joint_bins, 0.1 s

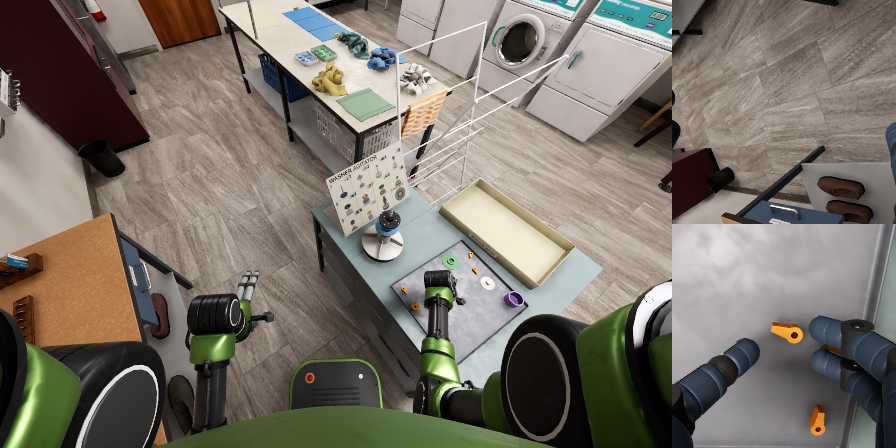R joints 20 -9 85 -31 -51 -138, 370 -386 76, -17 -4 -99, -63 77 8, 31, tips 0 -24 146, 12 24 147, -12 24 147. L joints 2 -36 144 0 -108 -2, 316 224 328, 64 -1 -77, -77 1 -64, 126, tips 0 75 145, 12 -74 147, -12 -74 147. Torso joints 838. Base. Camera 100 -2 1050, 54 -2 -84, -3 -100 0

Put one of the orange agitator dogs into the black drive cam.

129 128 127 128 129 128 62 128 128 128 128 128 128 128 128 128 128 128 128 128 128 128 255 128 128 128 128 128 128 128 128 128 128 128 128 128
